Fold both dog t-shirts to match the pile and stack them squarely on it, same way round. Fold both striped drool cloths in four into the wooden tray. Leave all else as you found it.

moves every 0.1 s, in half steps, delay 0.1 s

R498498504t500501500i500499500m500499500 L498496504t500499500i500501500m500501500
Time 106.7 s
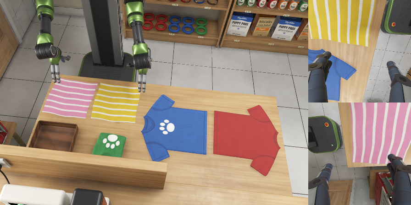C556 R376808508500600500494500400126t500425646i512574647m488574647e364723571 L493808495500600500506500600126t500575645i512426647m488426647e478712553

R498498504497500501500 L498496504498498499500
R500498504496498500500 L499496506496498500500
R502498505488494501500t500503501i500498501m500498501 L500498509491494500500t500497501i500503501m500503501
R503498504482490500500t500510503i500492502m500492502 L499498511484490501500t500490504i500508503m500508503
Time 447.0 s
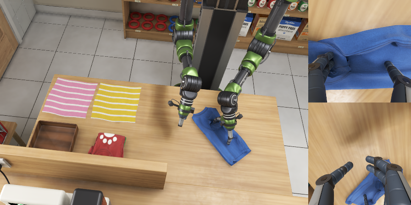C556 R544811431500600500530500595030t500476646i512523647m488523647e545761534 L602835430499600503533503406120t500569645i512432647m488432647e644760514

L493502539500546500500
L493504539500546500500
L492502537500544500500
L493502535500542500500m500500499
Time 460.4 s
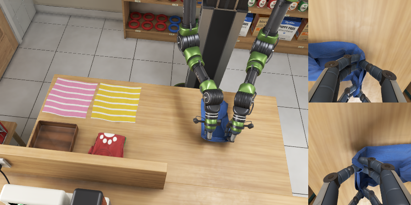C556 R579824418508599493509507599000t500495641i512507644m488508644e551759522 L605824416491599494491493401000t500507642i512492645m488493645e648760515

hold
R500494504497500501500 L502494505497500501500
R500490509 L502490510
R501480516495502502500 L502480517495500502500
R503472524493502501500 L501472523493498501500
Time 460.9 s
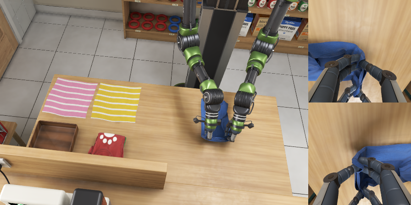C556 R579823418508599492509507599000t500495641i512507644m488508644e551760522 L605823416491599493491493401000t500507642i512492645m488493645e648760515

R504464531491502500500 L502464530491498500500
R503458538490500502500 L501458537490498502500
R503456542488500501500 L503456542490500502500t500486493
R504456545488500501500 L504456545488500501500
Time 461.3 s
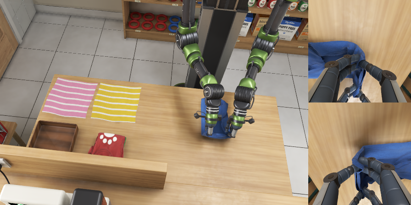C556 R580819422507599488510511599000t500495641i512507644m488508644e550761528 L606819420491599489492489401000t500507642i512492645m488493644e650761521

R504460545488502501500 L506458544488500501500
R504464543490502502500 L505464546488498501500i500512495
R505470546490502502500 L504470545490498502500
R504476548490500502500 L504476548490498502500
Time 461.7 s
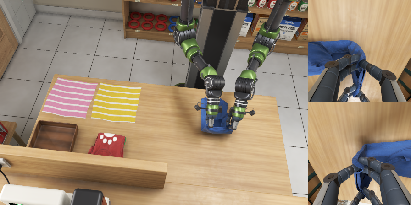C556 R580812428507598482511517598000t500495641i512507644m488508644e547762536 L606812426490598483492483402000t500507642i512492645m488493644e654762529

R504480552490500502500 L504480552490500502500
R504482556488500501500 L504482556490500502500
R504482561488502501500 L507482560488500501500
R506482562488502501500 L506482562488500501500
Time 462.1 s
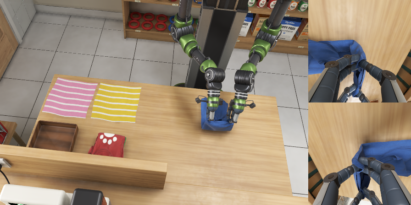C556 R581809435506597476511523597000t500495641i512507644m488508644e544762544 L607809433489597478493477403000t500507642i512492645m488493644e659761537

R506484562490502502500 L506484562488500501500
R505486559490500502500 L505486559490498502500
R506488553491500500500 L503488554490498502500
R504490548493500501500 L504490548
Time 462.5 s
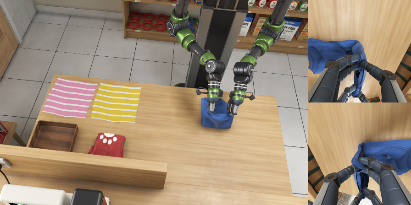C556 R582807445505595471511528595000t500495641i512507644m488508644e538761553 L608806442489595472493471404000t500507642i512492645m488493644e666760545

R503492538 L503492538494500499500
R501494528496500500500 L502494526496500500500
L501496516
hold
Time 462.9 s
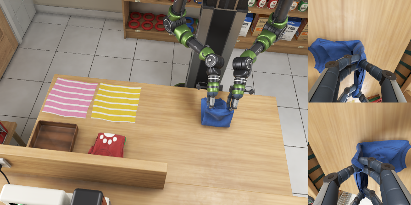C556 R582805451505594468511532594000t500495641i512507644m488508644e534760558 L608805449489594469494468405000t500507642i512492645m488493644e671758549

hold
hold
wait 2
R501502507 L502502505
R501504514497500501500 L502504513497500501500
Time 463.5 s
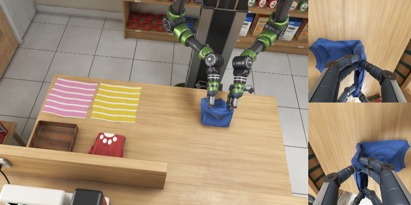C556 R582805452505594467511532594000t500495641i512507644m488508644e534759559 L608805449489594468494467406000t500507642i512492645m488493644e672758549

R502510526493500501500 L505510525495500502500
R502514535491502500500 L506514535492500503500
R504520545487502500500 L508520545487500502500
R503524551487502500500 L509524552486498504500
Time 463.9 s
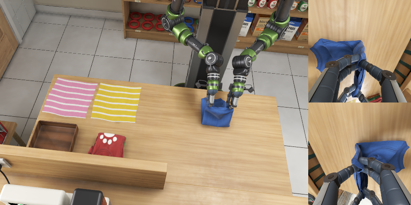C556 R582806454505593465512535593000t500495641i512507644m488508644e531759561 L609806452488593466494465406000t500507642i512492645m488493644e674757551

R504526556485500499500 L509528557485498503500
R504528556485500499500 L509528557485498503500
R503530554485500499500 L506530553486500501500
R503528547487502500500 L506530548487500502500
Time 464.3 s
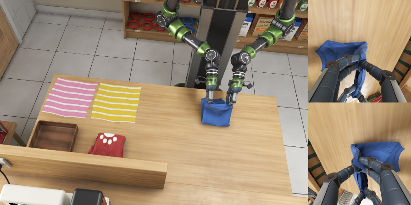C556 R583810462505590458512541590000t500495641i512507644m488508644e524756564 L610810460487590459496458409000t500507642i512492645m488493644e683754553

R501528541488502501500 L505528541487500502500
R501530537490502502500 L505530537490498502500
R502532535490500502500 L503530533490498502500
R504534531490500502500 L502534530490498502500
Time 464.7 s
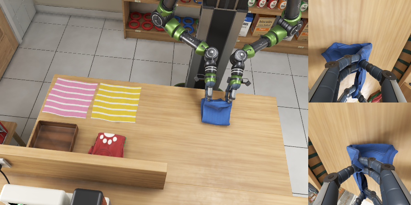C556 R583815469505587452513547587000t500495641i512507644m488508644e517755564 L611815467487587453497452412000t500507642i512492645m488493644e690752551

R504536531491500500500 L502536530490500502500
R502536530491502500500 L502536530490500502500
R503536529491502500500 L503536529491500500500
R502534526491502500500 L502534526491500500500
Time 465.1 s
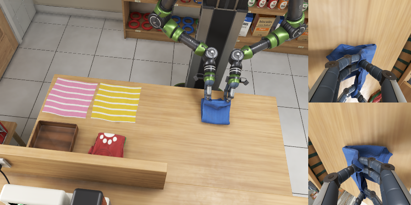C556 R584820474504585447513552584000t500495641i512507644m488508644e514754561 L611820471486585449498448415000t500507642i512492645m488493644e694752546

R502532522493500501500 L501532523
R501526519493500501500 L501528519495498502500
R501520514 L501520516496498500500
R502514510 L501514512
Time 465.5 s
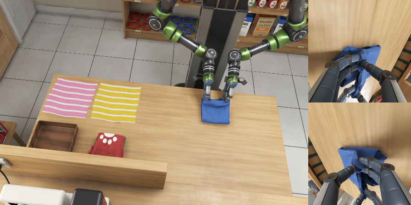C556 R584825477504582444514556582000t500495641i512507644m488508644e513755557 L611825475486582445498444417000t500507642i512492645m488493644e695752540

R501508507 L501508507
hold
hold
hold
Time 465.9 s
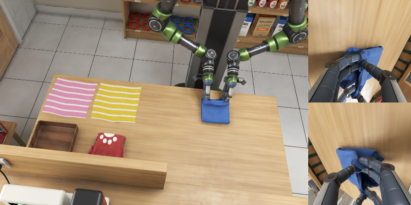C556 R584827478503582442514557581000t500495641i512507644m488508644e513755555 L611827476487582444498443418000t500507642i512492645m488493644e694752538

hold
hold
R500500500
hold
L498500499
R500500500
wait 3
L501500503499500502500
hold
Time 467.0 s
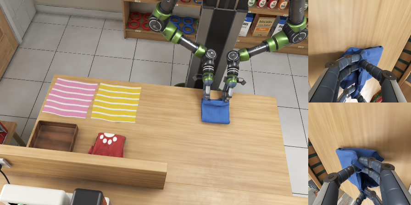C556 R584827478503582443514557581000t500495641i512507644m488508644e513755555 L611827476487582444498443418000t500507642i512492645m488493644e694753538

hold
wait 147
R499502502 L499500502
R499504506 L500502504
R500506509 L500506509503500499500
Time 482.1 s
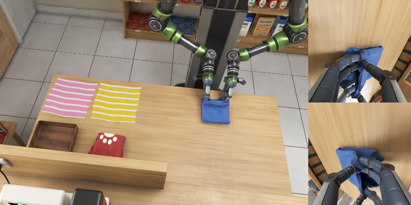C556 R584827478503582443514557581000t500495641i512507644m488508644e513755555 L611827476486581444499443418000t500507642i512492645m488493644e694753538

R501508514502500501500 L502508513
R501510516504500500500 L501510516505502498500
R502510517 L502510517
R501508514504500500500 L501508514
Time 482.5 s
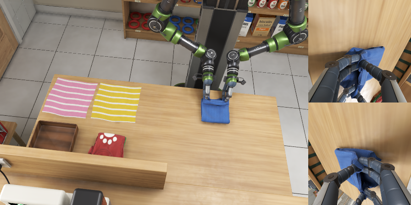C556 R584828480503582443513556582000t500495641i512507644m488508644e512755554 L611828477486582445498444417000t500507642i512492645m488493644e695753537

R501506512 L501506512503500499500
L501504507
R500502504
hold
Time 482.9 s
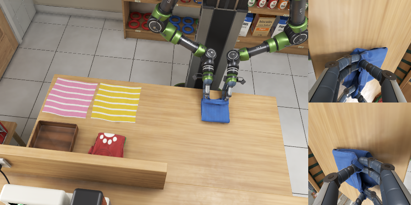C556 R584829482503583445513555583000t500495641i512507644m488508644e512755554 L612829479487583446498445416000t500507642i512492645m488493644e695752535

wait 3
R499500502503500499500 L499500502504500502500
R501500503505498498500t500510495i500491497m500490496 L499500502506500501500t500488495i500510496m500510496
R500502504513498498500t500508497i500493498m500491497 L500502504512502499500t500491496i500507497m500507497
R502504505518498496500i500494498m500492497 L502502505516502499500t500492497m500506498
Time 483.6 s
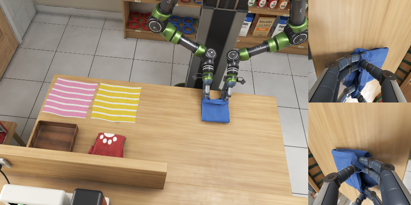C556 R584830482504584446513554583000t500495641i512507644m488508644e512755554 L612829480486584447498447415000t500507642i512492645m488493645e695752536

R501504507522498496500t500504499i500497499m500496498 L501504507522504500500t500496498i500504498m500503498
R503504508523498494500t500495502i500504501m500503500 L500504509525502500500t500504501i500497500m500496500
R501504507525496495500t500488503i500509502m500509501 L500504509527502501500t500510503i500491502m500491502
R501504507525496495500m500508502 L500504509525502500500t500510503m500491502
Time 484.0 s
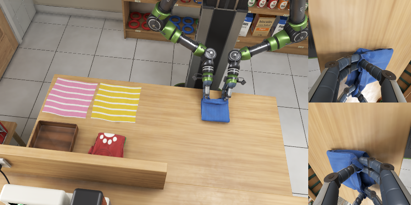C556 R585830483506589455513544589000t500494642i512508645m488508645e512754557 L612830481486589456497455411000t500508643i512492645m488492645e696752540

R501504507524496497500t500488502i500510501m500510501 L501504507525504500500t500511502i500490501m500490501
R501502507524498497500t500494501i500506501m500505501 L499502506523504499500t500505500i500495500m500495500
R503502508524498497500t500493500i500507500m500507500 L499502506523504499500t500507500i500493500m500493500
R503502508524496497500t500496500m500504500 L499502506524504497500t500504500i500496500m500496500
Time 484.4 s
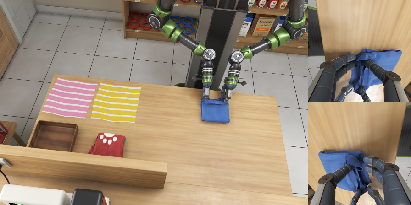C556 R585831484508594467512532594021t500480645i512518646m488518646e513754561 L612831482486594469495468405021t500520645i512482646m488482646e695751545

R503502508526496498500t500493500i500507500m500507500 L500502509526504498500t500507500i500493500m500493500
R501502507526496498500t500496500i500504500m500504500 L501502507526504498500t500504500i500496500m500496500
R501502507526498498500t500493500i500507500m500507500 L501502507526502498500t500507500i500493500m500493500
R501502507526498498500t500496500i500504500m500504500 L501502507526502498500t500504500i500496500m500496500
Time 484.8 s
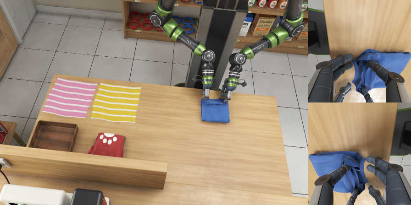C556 R585832486510597480511519598034t500474645i512525647m488525647e516754563 L612832484486597482493481402034t500526645i512475647m488475646e692752550

R501502507524498497500t500493500i500507500m500507500 L501502507524502497500t500507500i500493500m500493500
R502500505522496498500t500496500i500504500m500504500 L499500506523504499500t500504500i500496500m500496500
R502498505520496497500t500495500i500506500m500506500 L500498504521504500500t500505500i500494500m500494500
R500498504517496498500 L498498504516502499500
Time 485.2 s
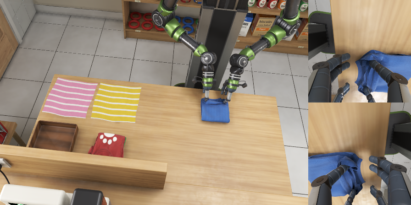C556 R585832487511599493510506599046t500468645i512531647m488531647e520755565 L612832485488599495492494401047t500533645i512469647m488469646e688753553

R500498504514498499500t500497500 L500498504512502499500t500503500
Ri500502500m500502500 L500500504510500498500m500498500
L501500503
hold
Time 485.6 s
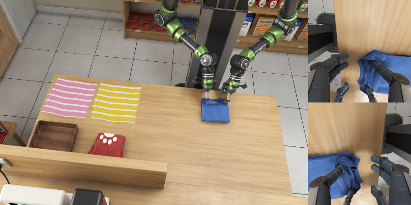C556 R585832488512599501509498600053t500464645i512535647m488535647e522756566 L612832486488599503490502400054t500536645i512465647m488465646e685753554

hold
hold
hold
R499500497 L499500497 B499500500
R498500495 L500500496 B498500500
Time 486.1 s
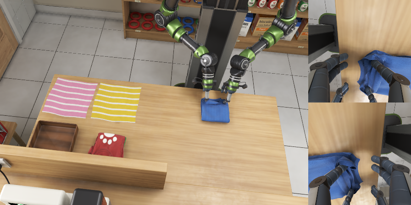C556 R585832488512599502509497600054t500464645i512535647m488535647e522756565 L612832486488599505491504401054t500536645i512465647m488465646e684754554

R497500492 L500500491 B496500500
R499500488 L499498488 B494500500
R499500486 L498498483 B492500500
R499500481 L497498480 B491500500
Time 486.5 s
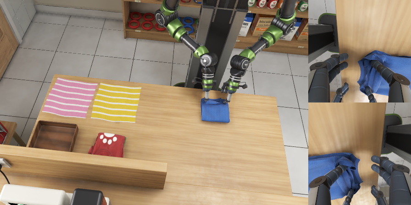C556 R585832488512599502509497600054t500464645i512535647m488535647e523756567 L612832486488599505491504401054t500536645i512465647m488465646e683754555

R497500476 L497500476 B490500500
R495500470 L497500471 B488500500
R495498466 L496500469 B487500500
R496498464 L496498464 B486500500
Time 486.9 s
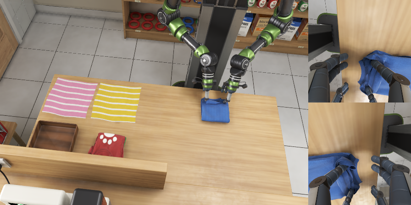C556 R585832489512599502509497600054t500464645i512535647m488535647e526757570 L612832486488599505491504401054t500536645i512465647m488465646e681755559

R496498464 L496500464 B485500500
R495500461 L495500459 B484500500
R495500459500500500500 L493498458 B483500500
R494500456 L496498457 B483500500
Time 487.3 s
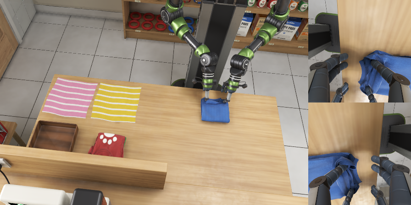C556 R585832489512599502509497600054t500464645i512535647m488535647e531758574 L612832487488599505491504401054t500536645i512465647m488465646e677757564

R495500454 L495498454 B482500500
R495498454 L495500454 B482500500
R495498454 L495500454 B482500500
R495498454 L496500455 B483500500
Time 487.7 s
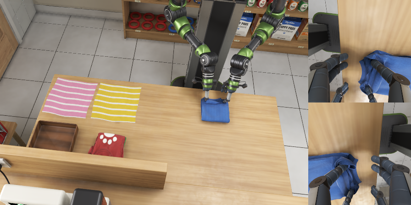C556 R585832489512599502509497600054t500464645i512535647m488535647e536759578 L612832487488599505491504401054t500536645i512465647m488465646e672758568

R494500456 L496498455 B483500500
R496500457 L496498457 B483500500
R495500459 L495498459 B484500500
R496498460 L495498461 B485500500
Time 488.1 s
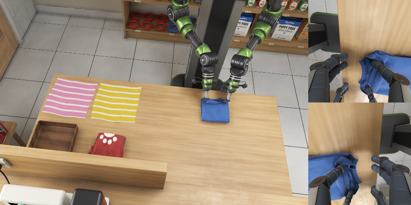C556 R585832489512599502509497600054t500464645i512535647m488535647e541760581 L612832487488599505491504401054t500536645i512465647m488465646e669760571

R495498463 L495500463 B486500500
R495498466 L495500466 B487500500
R495500470 L496500469 B489500500
R496500473 L497498471 B490500500
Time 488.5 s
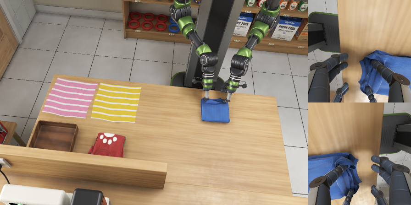C556 R585832489512599502509497600054t500464645i512535647m488535647e544761582 L612832487488599505491504401054t500536645i512465647m488465646e666761573

R497500476 L499500477 B492500500
R499498481 L497498480 B493500500
R499498486 L499498486 B495500500
R499500488 L498500490 B496500500
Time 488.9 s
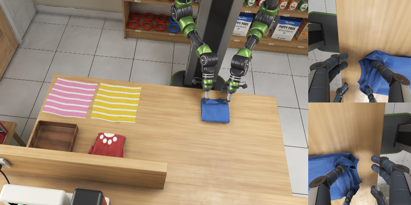C556 R585832488512599502509497600054t500464645i512535647m488535647e546761583 L612832486488599505491504401054t500536645i512465647m488465646e664761574

hold
L499500497
hold
hold
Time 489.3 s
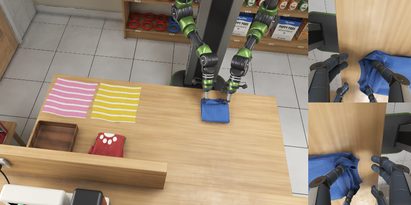C556 R585832488512599502509497600054t500464645i512535647m488535647e547762583 L612832486488599505491504401054t500536645i512465647m488465646e663761574

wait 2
L501500503
R501502503t500499500i500501500m500501500 L501502503t500501500i500499500m500499500
R499504502503500499500 L501504503503500499500
R499506502 L499506502
